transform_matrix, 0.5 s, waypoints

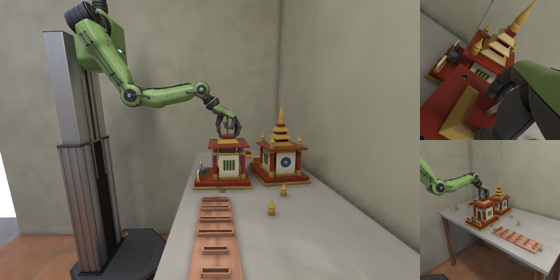R 630 -155 215, 1 1 -100, 100 -1 1, 46, tips 16 16 124, 24 78 125, 6 78 125, -10 35 64. Base. Camera 564 -989 354, -1 98 -19, 100 1 -3
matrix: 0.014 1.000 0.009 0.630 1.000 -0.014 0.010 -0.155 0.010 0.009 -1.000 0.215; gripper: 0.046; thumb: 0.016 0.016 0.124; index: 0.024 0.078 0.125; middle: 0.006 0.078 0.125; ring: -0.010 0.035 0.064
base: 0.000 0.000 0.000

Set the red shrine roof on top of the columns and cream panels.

matrix: 0.014 1.000 0.010 0.629 1.000 -0.014 0.010 -0.155 0.010 0.010 -1.000 0.211; gripper: 0.032; thumb: 0.017 0.042 0.118; index: 0.022 0.064 0.123; middle: 0.006 0.065 0.122; ring: -0.010 0.036 0.064
base: 0.000 0.000 0.001
